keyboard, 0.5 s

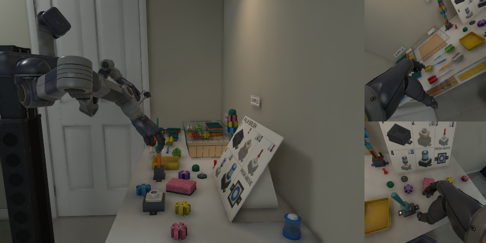R -119 276 1045, 8 90 42, 78 21 -59, 50, tips 14 14 124, 24 79 125, 6 80 125, -9 40 65, -21 39 59. L -325 134 1551, 0 100 0, -100 0 -3, 96, tips 15 12 123, 21 -106 124, 4 -106 125, -13 -107 122, -28 -104 102. Base. Camera 1204, 0 17 99, 100 2 0

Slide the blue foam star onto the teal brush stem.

R> a23 f30 s48 k3 e5 l4 z28 thumb 0 -14 0 index 0 14 0 middle 0 14 0 ring 0 0 1
